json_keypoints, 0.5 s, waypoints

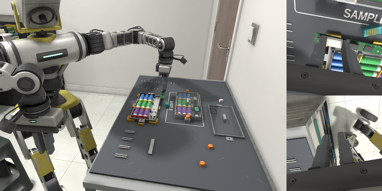R 400 -179 120, 0 0 -100, -77 -64 0, 15. L 305 446 82, 0 2 -100, 52 -85 -1, 27. Base. Camera 903 -313 516, -62 64 -45, 71 71 1
{"right": {"points": [400.3, -179.5, 239.6, 413.2, -168.1, 119.6, 386.6, -190.3, 119.6]}, "left": {"points": [304.1, 444.6, 201.9, 316.9, 426.4, 81.7, 292.4, 466.5, 82.2]}, "base": [0.0, 0.0, 0.000]}

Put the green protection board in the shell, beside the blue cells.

{"right": {"points": [400.1, -179.4, 239.7, 413.0, -167.9, 119.7, 386.6, -190.3, 119.7]}, "left": {"points": [299.1, 395.8, 180.1, 311.1, 379.4, 60.0, 287.2, 414.1, 60.2]}}
